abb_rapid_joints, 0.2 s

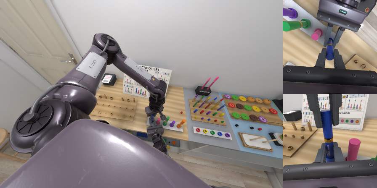R joints 23 16 -102 75 46 -6 -140, 396 132 65, 71 66 -22, 68 -73 0, 18. L joints 95 31 -126 109 -57 -6 -140, 395 132 136, -1 0 -100, -82 57 1, 18. Torso joints 885. Base. Head 34 53. Camera 116 42 768, 50 33 -80, 55 -83 0
T_ROB_R: MoveAbsJ [22.9,16.1,-101.6,75.1,46.0,-5.9,-140.5], vmax, fine, tool0;
T_ROB_R: g_MoveTo 17.7;
T_ROB_L: MoveAbsJ [95.1,30.5,-126.0,108.8,-56.9,-5.6,-139.6], vmax, fine, tool0;
T_ROB_L: g_MoveTo 18.4;
Set_torso [885.3];
Set_base [0.0,0.0,0.0];
Set_head [33.6,52.8];

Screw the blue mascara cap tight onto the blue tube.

T_ROB_R: MoveAbsJ [22.8,16.1,-101.6,75.1,46.2,-5.5,-140.5], vmax, fine, tool0;
T_ROB_R: g_MoveTo 0.0;
T_ROB_L: MoveAbsJ [95.5,30.2,-126.9,108.7,-56.0,-5.4,-145.4], vmax, fine, tool0;
T_ROB_L: g_MoveTo 32.4;
